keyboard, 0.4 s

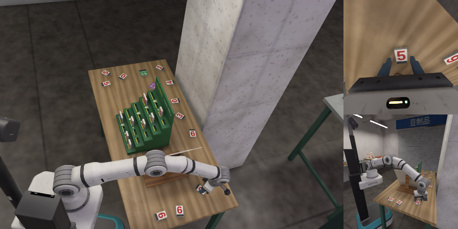R 350 1531 768, -22 96 16, -58 0 -81, 52. Base. Camera 1572, 9 77 64, 99 -11 0

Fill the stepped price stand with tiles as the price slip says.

> a1 f21 s1 k1 q1 l1
